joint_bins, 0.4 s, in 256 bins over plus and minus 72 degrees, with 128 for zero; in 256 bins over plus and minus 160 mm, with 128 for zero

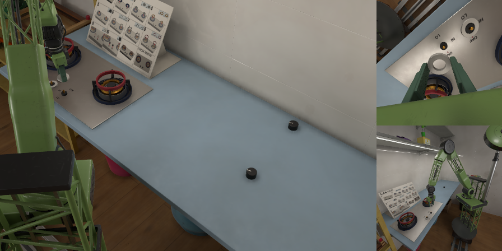R joints -3 32 128 0 19 70, 663 28 976, 0 0 -100, 93 38 0, 48. Torso joints 698. Base. Camera -810 -367 2077, 71 -7 -70, -10 -100 0

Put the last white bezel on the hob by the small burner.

126 137 128 128 120 130 95 128 128 128 128
